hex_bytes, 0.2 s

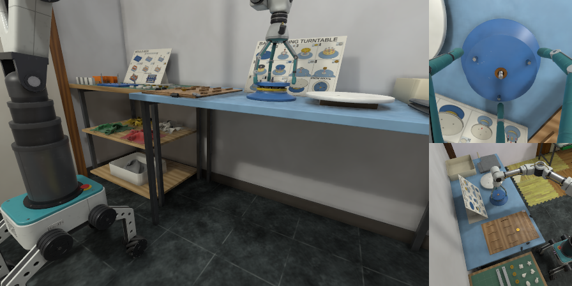R 236 28 860, 0 100 0, -82 0 57, 151, tips 0 -82 199, 71 41 199, -71 41 200. Base. Camera 879, 1 33 94, 100 -2 0

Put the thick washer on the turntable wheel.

80180072180080080021C800800800800800800800800800800800800
